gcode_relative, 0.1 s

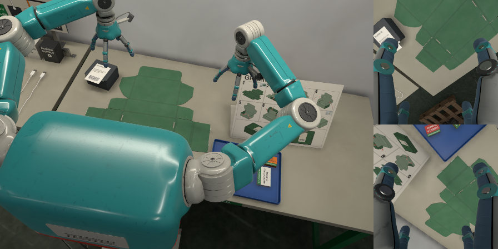R 480 -323 1199, 0 0 -100, 0 100 0, 126, tips 0 -73 123, 72 0 123, 0 72 123, -72 0 123. L 506 136 1234, 0 0 -100, 0 -100 0, 126, tips 0 73 123, 73 0 123, 0 -73 123, -73 0 123. Base. Camera -284 -217 1983, 57 4 -82, 16 -99 6

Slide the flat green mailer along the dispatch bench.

T1 G91 G1 X0.3 Y0.0 Z-0.1
T2 G91 G1 X0.3 Y0.0 Z-0.1
M100 (base) 0.3 -0.9 0.8
